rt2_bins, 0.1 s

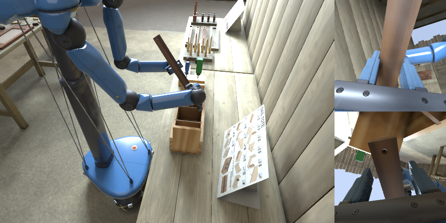R 507 83 237, -23 84 -49, -77 -47 -44, 70. L 422 128 337, 23 -84 50, -77 -47 -44, 39. Base. Camera 556 -886 993, -13 71 -69, 98 17 -1

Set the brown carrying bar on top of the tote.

0 128 129 128 128 128 128 65 128 128 128 128 128 128 174 128 128 128
